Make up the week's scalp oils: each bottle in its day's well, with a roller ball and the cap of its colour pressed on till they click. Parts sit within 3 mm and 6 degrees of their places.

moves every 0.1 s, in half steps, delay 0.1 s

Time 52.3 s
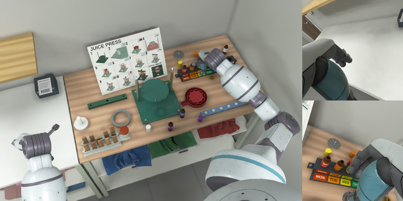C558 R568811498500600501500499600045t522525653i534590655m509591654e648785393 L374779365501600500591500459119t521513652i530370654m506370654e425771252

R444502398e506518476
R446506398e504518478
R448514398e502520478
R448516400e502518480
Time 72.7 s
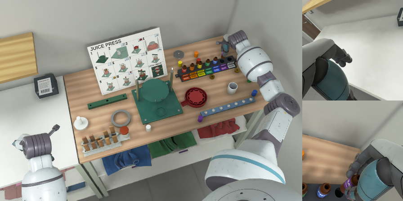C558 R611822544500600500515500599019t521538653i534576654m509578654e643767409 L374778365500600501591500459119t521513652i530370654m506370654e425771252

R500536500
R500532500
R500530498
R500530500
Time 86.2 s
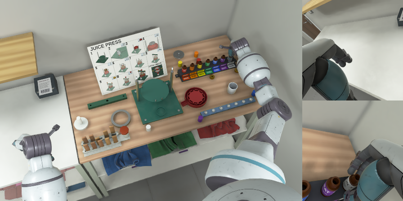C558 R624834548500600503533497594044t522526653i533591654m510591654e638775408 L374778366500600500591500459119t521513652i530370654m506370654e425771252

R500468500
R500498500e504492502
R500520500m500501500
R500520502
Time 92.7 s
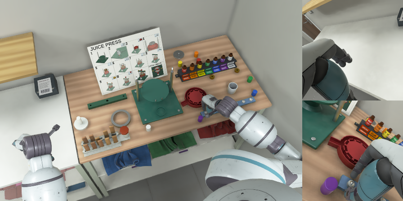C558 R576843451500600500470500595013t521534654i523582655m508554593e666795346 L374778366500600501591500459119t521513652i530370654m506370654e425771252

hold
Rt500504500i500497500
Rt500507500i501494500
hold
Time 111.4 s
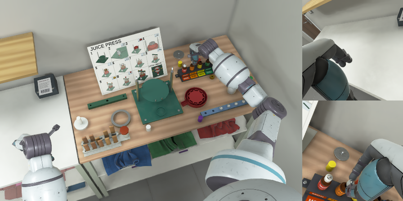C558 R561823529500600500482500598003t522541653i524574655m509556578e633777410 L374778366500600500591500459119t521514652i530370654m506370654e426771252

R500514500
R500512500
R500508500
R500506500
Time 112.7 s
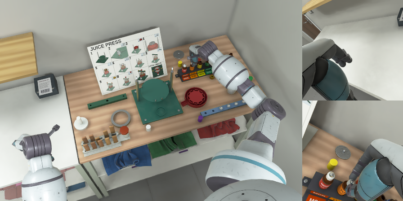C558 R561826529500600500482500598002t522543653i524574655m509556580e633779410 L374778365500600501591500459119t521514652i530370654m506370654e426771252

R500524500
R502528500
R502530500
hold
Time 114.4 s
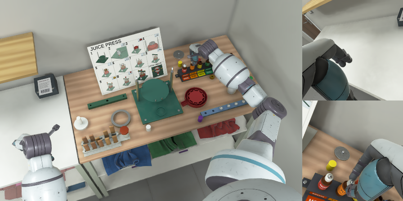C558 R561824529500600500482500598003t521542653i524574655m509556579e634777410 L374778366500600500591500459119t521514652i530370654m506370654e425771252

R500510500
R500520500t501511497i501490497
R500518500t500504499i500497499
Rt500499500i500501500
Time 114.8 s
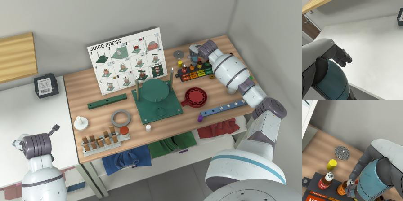C558 R561826529500600500482500598003t521542653i524574655m509556579e633778410 L374778365500600501591500459119t521514652i530370654m506370654e425771252

hold
Rt500499500
R500502500t500499500i500501500
Rt500497500i499503500
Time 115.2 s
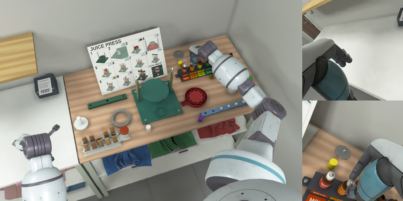C558 R561826529500600500482500598006t521540653i524576655m509556579e633778410 L374778365500600501591500459119t521514652i530370654m506370654e425771252

Rt501494500i499506500m500499503
Rt501495500i499505500m500499504
Rt501497500i500503500m500499509
R500498500m500499505
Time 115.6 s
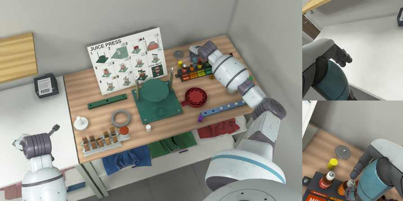C558 R561827529500600500482500598014t521534653i523581655m509555582e633778410 L374778366500600500591500459119t521514652i530370654m506370654e425771252

R500488500t500499500i500501500
R500470500t500499500i499500500m499500503
R504442496t500500501m499501504
R510422490t500501500
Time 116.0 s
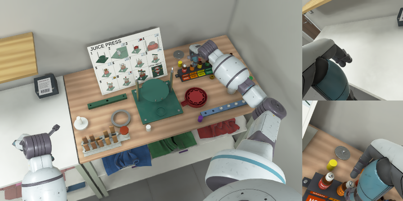C558 R561824529500600500482500598014t521534653i523582655m509554587e634777410 L374778366500600500591500459119t521514652i530370654m506370654e425771252

R522422476t500501500m500500503
R536440460m500500502
R554474442500498500500m500500502e546520452
R564504430m500500502e554534432
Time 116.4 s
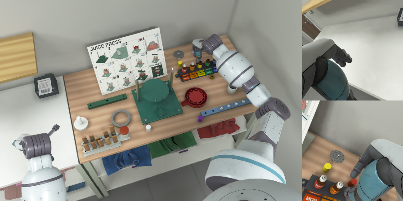C558 R565810524500600500482500598013t521535653i523582655m508555591e638776408 L374778366500600501591500459119t521514652i530370654m506370654e425771252

R566524418498498500500e556540420
R560526410498498500500
R550522402498496500500
R544522398
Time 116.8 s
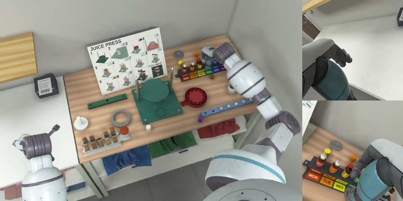C558 R579812507500600501480499598013t521535653i523582655m508555593e651786388 L374778366500600501591500459119t521514652i530370654m506370654e425771252

R536518394498496500500
R532516394
R532518392498496500500
R534520394e538516402
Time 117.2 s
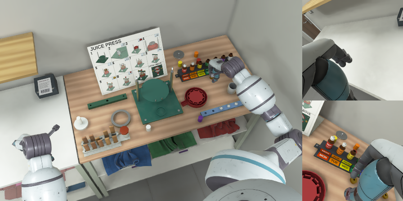C558 R586814489500600501478499598013t521535653i523582655m508555593e657791374 L374778365500600501591500459119t521514652i530370654m506370654e425771252

R538526396e538512396
R540530400498498500500
R540540414498496500500
R536548432
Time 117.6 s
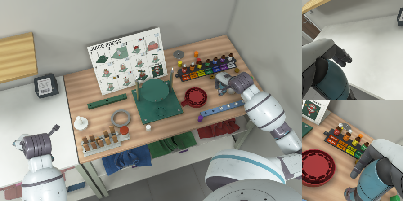C558 R594820466500600501477499597013t521535653i523582655m508555593e666795348 L374778366500600501591500459119t521514652i530370654m506370654e425771252

R524550458
R512544478
R504532492
R502520498
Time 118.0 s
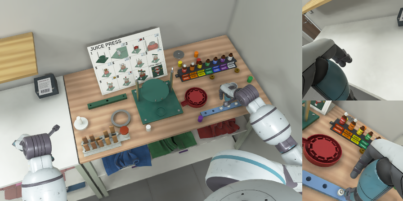C558 R599828458500600501476499597013t521535653i523582655m508555593e666797339 L374778365500600501591500459119t521514652i530370654m506370654e425771252

R500508500
hold
hold
hold
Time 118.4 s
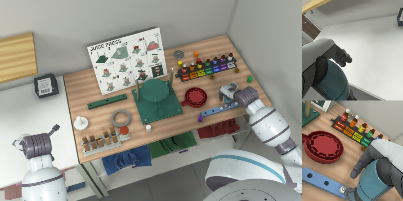C558 R599830458500600500476500597013t521535653i523582655m508555593e666797338 L374778365500600501591500459119t521514652i530370654m506370654e425771252

R502516502
R504532502
R504546502
R502550502
R500544500
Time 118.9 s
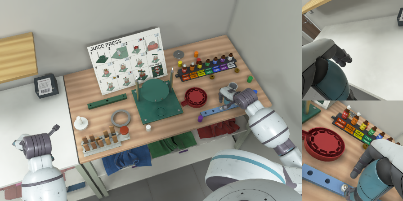C558 R599836458500600500476500597013t521535653i523582655m508555593e665799336 L374778366500600500591500459119t521514652i530370654m506370654e425771252

R500534500500498500500
R500520500
R500512500
hold
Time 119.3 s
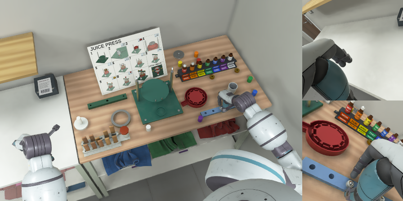C558 R599843458500600500475500597013t521535653i523582655m508555593e664801335 L374778366500600500591500459119t521514652i530370654m506370654e425771252

hold
hold
Rt500504500i501496500
Rt500505500i501494500
Rt500505500i501494500
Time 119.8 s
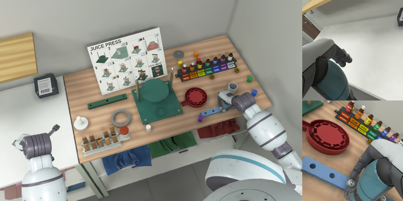C558 R599843458500600500475500597012t521535653i523581655m508555593e663801335 L374778366500600500591500459119t521514652i530370654m506370654e425771252

Rt500505500i500497500
Rt500505500i500500499
Rt500505500
Rt500502499i500496499
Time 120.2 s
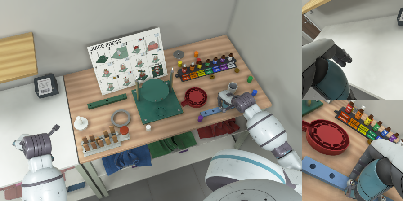C558 R599843458500600500475500597005t522541654i524577655m508555593e664801335 L374778365500600501591500459119t521514652i530370654m506370654e425771252

Rt500506498i501492499m500500498
Rt501510496i502488497m500499496
Rt501512496i502488496
Ri502488497m500500496
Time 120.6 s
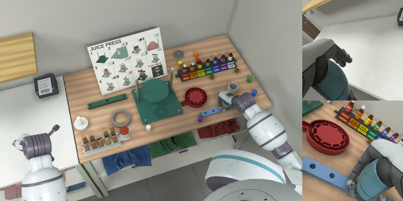C558 R599843458500600500475500597003t521542653i524575655m508555591e664801335 L374778365500600501591500459119t521514652i530370654m506370654e425771252

Rm500500496
Rm500500496
Rm500500496
hold
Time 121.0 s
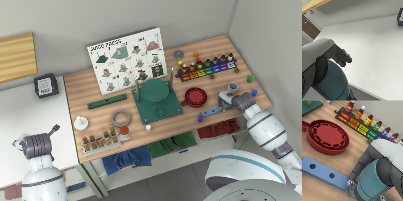C558 R599843458500600500475500597002t521542653i524575655m508554586e664801335 L374778365500600501591500459119t521514652i530370654m506370654e425771252

Rt502511497m500500496
R500496500
R500488500m500500496
R498470504
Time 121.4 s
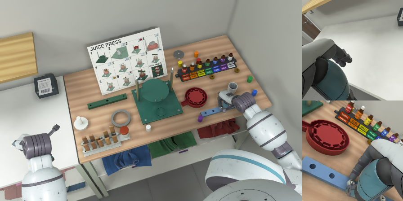C558 R599843458500600500475500597002t521542653i524575655m509554582e664801335 L374778365500600500591500459119t521514652i530370654m506370654e425771252

R496454512500502500500
R488436534m500501499
R482426556
R474426580500502500500
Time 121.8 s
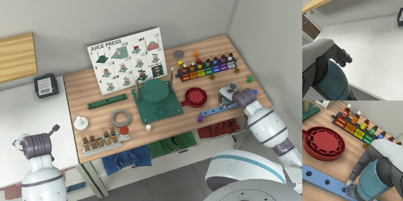C558 R598835461500600500476500597002t521542653i524575655m509555579e664799339 L374778365500600501591500459119t521514652i530370654m506370654e425771252

R468434592
R466444600500504500500
R466450600
R466456602500504498500e472464610
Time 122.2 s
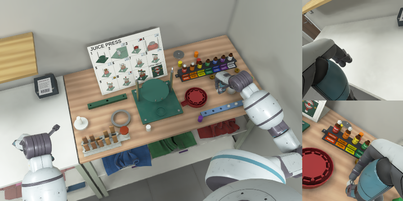C558 R593821478499600500477500597003t521542653i524575655m509555579e661795361 L374778366500600500591500459119t521514652i530370654m506370654e425771252

R466460604
R464464608502504500500
R464472608
R464478610502504500500t503511497i501489496
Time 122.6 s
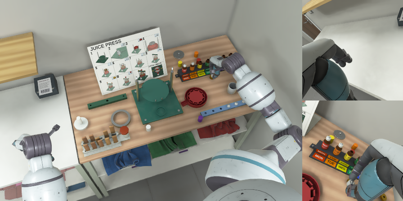C558 R584813502500600499480501598003t521542653i524575655m509555579e652786388 L374778365500600500591500459119t521514652i530370654m506370654e425771252

R464484608
R464492604
R468504592502502500500
R476516572
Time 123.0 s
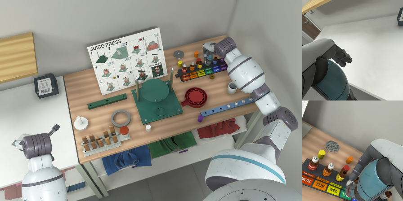C558 R578810520500600499481501598003t522542653i524575655m509555579e643779401 L374778366500600500591500459119t521514652i530370654m506370654e425771252

R484520550e476480532
R492520528
R496516514
hold
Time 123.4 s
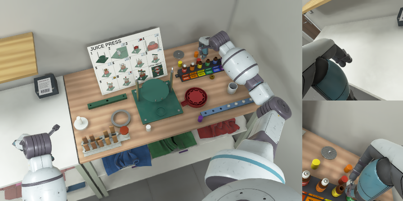C558 R574813532500600499482501598003t522542653i524575655m509555579e637774410 L374779366500600500591500459119t521514652i530370654m506370654e425771252

hold
hold
hold
hold
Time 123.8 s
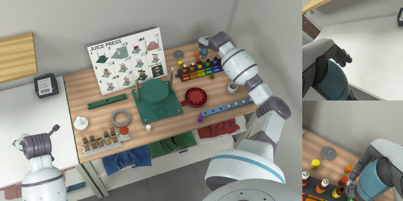C558 R574814532500600500482500598003t522542653i524575655m509555579e637775409 L374778366500600500591500459119t521514652i530370654m506370654e425771252

R500516500
R500532502
R502542502
R502538502
R500530500
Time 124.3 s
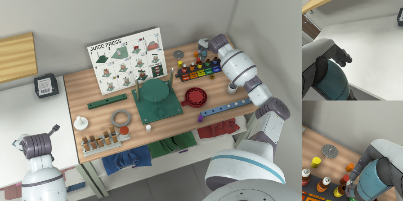C558 R574820533500600500482500598003t522542653i524575655m509555579e636777409 L374778366500600500591500459119t521514652i530370654m506370654e425771252

R500522500
R500516500
R500512500502502500500
R500510500
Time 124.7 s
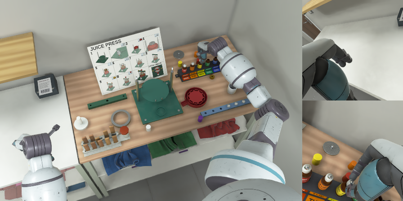C558 R574824533500600500482500598003t522542653i524575655m509555579e636778408 L374778365500600500591500459119t521514652i530370654m506370654e425771252

R500508500
R500506500
hold
hold
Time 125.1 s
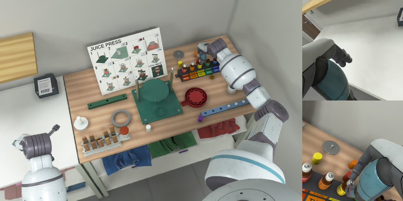C558 R574826533500600500482500598003t522542653i524575655m509555579e636779408 L374778366500600500591500459119t521514652i530370654m506370654e425771252

hold
R500502500t503519494i503480493m500500501
R500506500t505531488i506469486
R500510500t505535486i507465484
R500514500
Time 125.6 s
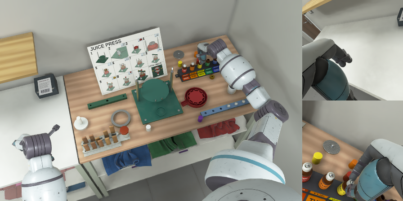C558 R574826533500600501482499598002t522542653i524573654m509555580e636779408 L374778365500600501591500459119t521514652i530370654m506370654e425771252

R500518500t506535485m500500499
R500524500
R502526500
R502528500
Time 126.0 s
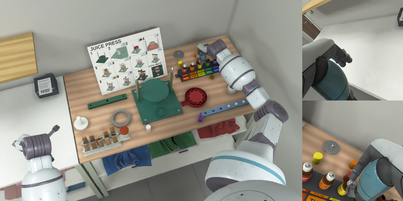C558 R574826533500600501482499598001t520542653i524573654m509555579e635779408 L374778365500600501591500459119t521514652i530370654m506370654e425771252

Rt505535485
hold
hold
R502514502t506529488i505472488
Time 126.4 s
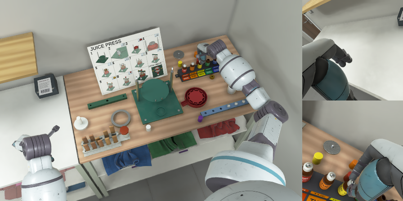C558 R574827533500600501482499598001t518543652i524573654m509555579e635779408 L374779365500600501591500459119t521514652i530370654m506370654e425771252

R504498502t506524491i504477491
R502488502t506521493i503480492e506488504
R500480500t506519494i501482493
R500480498t506517495i502484494
